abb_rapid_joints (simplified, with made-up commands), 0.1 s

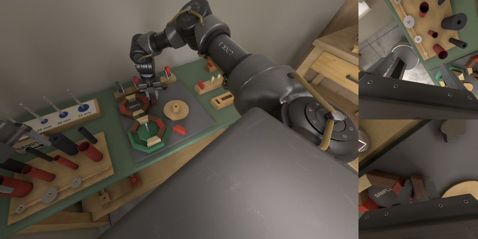R joints 96 22 -126 70 -60 16 -11, 623 -283 898, 0 -1 -100, -47 -88 1, 32. L joints 125 26 -112 123 -68 23 -138, 440 180 1110, 0 0 -100, 61 -80 0, 110. Torso joints 779. Camera 106 -46 1464, 45 -37 -82, -64 -77 0
T_ROB_R: MoveAbsJ [96.2,22.3,-126.5,69.8,-59.6,16.5,-11.5], v10, fine, tool0;
T_ROB_R: g_MoveTo 32.0;
T_ROB_L: MoveAbsJ [125.2,26.2,-112.5,122.8,-68.1,22.9,-137.8], v10, fine, tool0;
T_ROB_L: g_MoveTo 110.0;
Set_torso [779.1];

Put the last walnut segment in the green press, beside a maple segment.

T_ROB_R: MoveAbsJ [96.1,22.2,-126.5,69.7,-59.5,16.5,-11.5], v10, fine, tool0;
T_ROB_R: g_MoveTo 0.0;
T_ROB_L: MoveAbsJ [125.2,26.1,-112.5,122.7,-68.1,23.0,-137.9], v10, fine, tool0;
